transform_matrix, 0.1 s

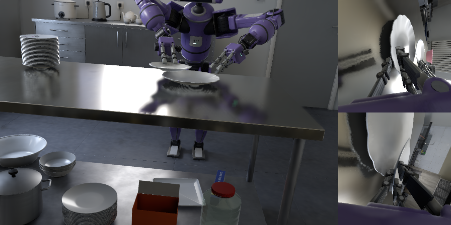R 804 -119 707, 85 25 -46, 44 13 89, 6. L 764 127 688, 54 -64 -55, 35 -42 84, 19. Camera 2426 12 989, -95 -7 -32, -9 99 6
right matrix: -0.286 0.439 0.852 0.804 0.958 0.131 0.254 -0.119 -0.001 0.889 -0.459 0.707; gripper: 0.006
left matrix: 0.764 0.352 0.541 0.764 0.645 -0.417 -0.640 0.127 0.000 0.838 -0.546 0.688; gripper: 0.019

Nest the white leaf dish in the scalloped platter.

right matrix: -0.234 0.438 0.868 0.802 0.972 0.105 0.210 -0.067 0.001 0.893 -0.451 0.704; gripper: 0.000
left matrix: 0.765 0.351 0.540 0.763 0.644 -0.417 -0.641 0.127 0.001 0.838 -0.545 0.688
